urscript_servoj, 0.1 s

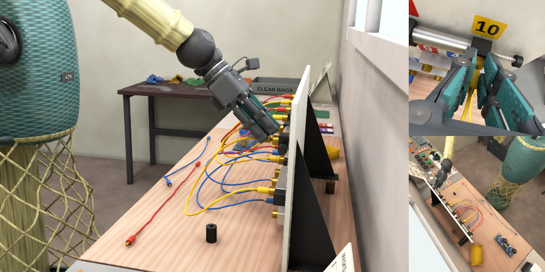R joints 132 33 28 102 66 28 -98, 908 -249 299, 69 5 -72, 7 -100 0, 13. Torso joints 711. Camera 1091 -1112 527, -34 90 -27, 94 35 0
servoj([2.3003, 0.5710, 0.4974, 1.7889, 1.1438, 0.4877, -1.7129])
rq_move(225)
set_torso([0.711])

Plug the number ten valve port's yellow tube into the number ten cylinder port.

servoj([2.2716, 0.5596, 0.5105, 1.7492, 1.0997, 0.4768, -1.6817])
rq_move(255)
